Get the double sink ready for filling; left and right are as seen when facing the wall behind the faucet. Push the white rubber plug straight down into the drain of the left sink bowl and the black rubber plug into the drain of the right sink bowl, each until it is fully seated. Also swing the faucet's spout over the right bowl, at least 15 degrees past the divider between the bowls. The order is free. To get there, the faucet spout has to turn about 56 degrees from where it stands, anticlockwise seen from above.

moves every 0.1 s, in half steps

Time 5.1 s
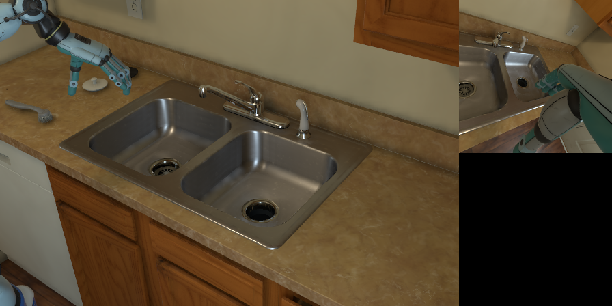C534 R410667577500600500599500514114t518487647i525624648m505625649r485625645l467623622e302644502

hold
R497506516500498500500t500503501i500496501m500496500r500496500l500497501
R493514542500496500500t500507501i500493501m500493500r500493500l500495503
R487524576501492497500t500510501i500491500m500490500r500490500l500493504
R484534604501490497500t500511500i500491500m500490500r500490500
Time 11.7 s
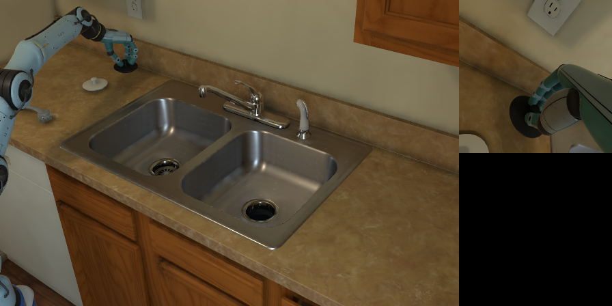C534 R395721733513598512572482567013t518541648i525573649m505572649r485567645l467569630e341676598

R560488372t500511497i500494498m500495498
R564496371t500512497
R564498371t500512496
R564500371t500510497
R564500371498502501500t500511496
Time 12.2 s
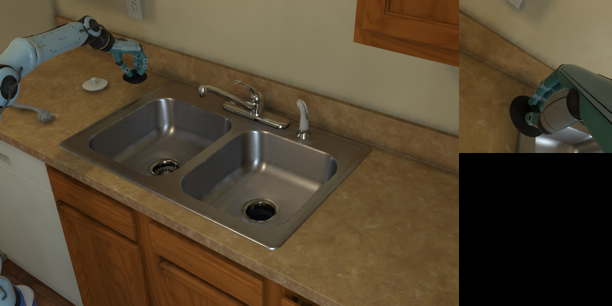C534 R406720710513598513572482567012t518542648i525572649m505572649r485567645l467569630e342661575

R564500371i500494498
R564498371
R564498371
R565498373
R565500373
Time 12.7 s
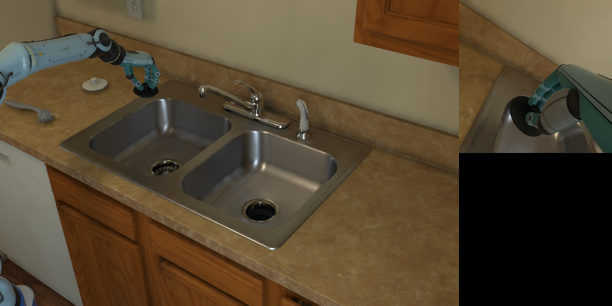C534 R421720681513598512573482566012t518542647i525572649m505571649r485567645l467569630e342653556

R565498373500502500500
R567500372
R567500374
R570500375
R572500377
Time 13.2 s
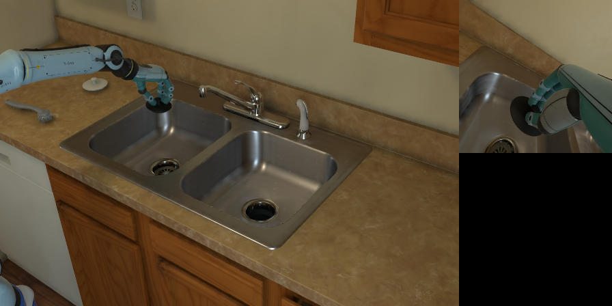C534 R433720657513598512573482566011t518542647i525572649m505571649r485567645l467569630e340649541

R575500378
R578500379
R580500380
R585500383
R588500386
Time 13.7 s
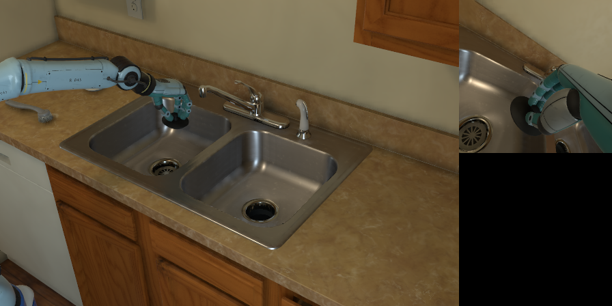C534 R450720630513598512573482566011t518542647i525572649m505571649r485567645l467569630e340648533

R591500389498502501500
R597500394
R604502400
R607502405499502498500t501510497i499494498m500494497
R612504414
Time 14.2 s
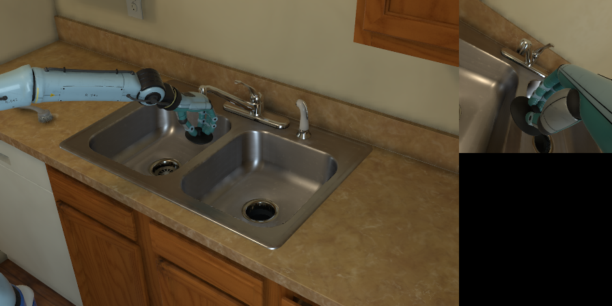C534 R470720608512599512574483565011t518542647i525572649m505571649r485567645l467569630e348649531

R618502418
R623506425
R624510429
R622524436
R618542442499502498500
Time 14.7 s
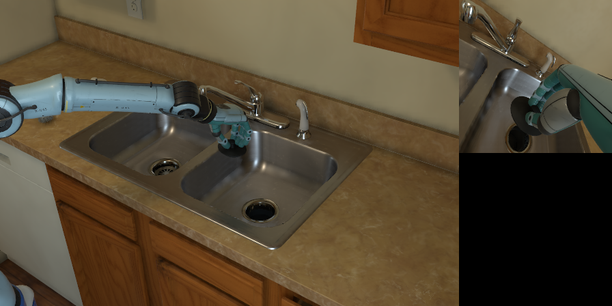C534 R495722593512599512574483565011t518542647i525572648m504571648r485567645l467569630e366655531

R602564453
R583578466
R559580480
R539574491
R522554497500502500500
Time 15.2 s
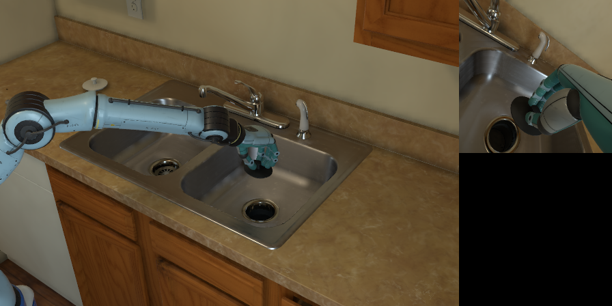C534 R511735586513599512575483564011t518542647i525572648m504570648r485567645l467569630e381663532

R510532499
hold
Rt500506499i500496499m501497499
hold
hold
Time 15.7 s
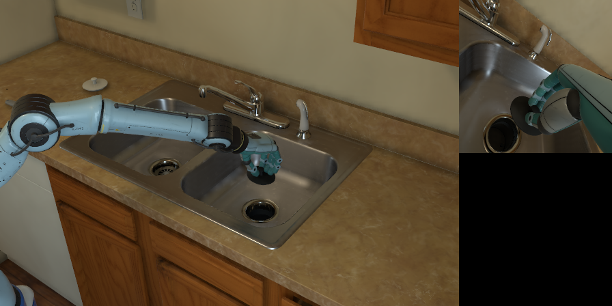C534 R513741586513599511575483564012t518542648i525571648m505571649r485567645l467569630e383665532

R498526501t500508498r500499500e505498503
R496554501
R497588503
R494604502
R496606501
